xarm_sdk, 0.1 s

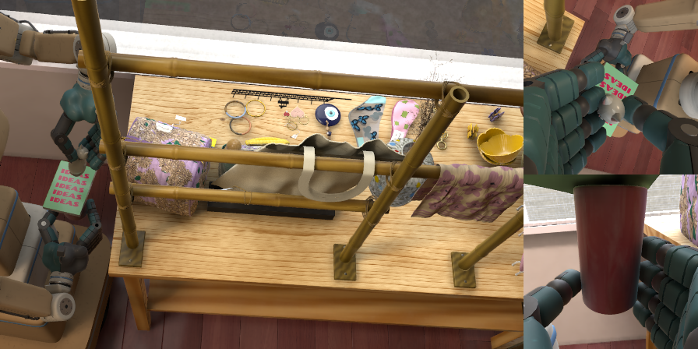R 219 105 733, -9 100 3, 99 9 -9, 61, tips 0 -45 180, 43 41 183, 14 41 183, -14 41 183, -43 41 183. L 263 159 1002, -7 -56 -82, -82 -44 37, 15, tips 0 24 179, 43 -17 183, 14 -17 183, -14 -17 183, -43 -17 183. Camera 646 -526 2448, 3 44 -90, 98 15 11
right.set_servo_cartesian([219.1, 105.3, 733.1, -68.5, -84.7, -16.4])
right.set_gripper_position(330)
right.move_thumb(0.0, -45.4, 180.2)
right.move_index(42.7, 41.1, 183.1)
right.move_middle(14.2, 41.1, 183.1)
right.move_ring(-14.2, 41.1, 183.1)
right.move_little(-42.7, 41.0, 183.1)
left.set_servo_cartesian([263.0, 158.7, 1001.8, 156.1, -25.6, -50.8])
left.set_gripper_position(82)
left.move_thumb(0.0, 23.7, 179.2)
left.move_index(42.7, -17.2, 183.0)
left.move_middle(14.2, -17.2, 183.0)
left.move_ring(-14.2, -17.2, 183.0)
left.move_little(-42.7, -17.2, 183.0)

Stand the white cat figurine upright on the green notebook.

right.set_servo_cartesian([219.3, 105.3, 734.0, -66.0, -84.6, -18.9])
right.set_gripper_position(246)
right.move_thumb(0.0, -22.4, 175.8)
right.move_index(42.7, 28.9, 180.4)
right.move_middle(14.2, 28.9, 180.4)
right.move_ring(-14.2, 28.9, 180.5)
right.move_little(-42.7, 30.3, 181.5)
left.set_servo_cartesian([246.9, 145.5, 985.6, 160.7, -30.6, -59.5])
left.set_gripper_position(4)
left.move_thumb(0.0, 14.8, 177.2)
left.move_index(42.7, -13.3, 181.5)
left.move_middle(14.2, -11.3, 181.0)
left.move_ring(-14.2, -11.2, 181.0)
left.move_little(-42.7, -13.3, 181.5)
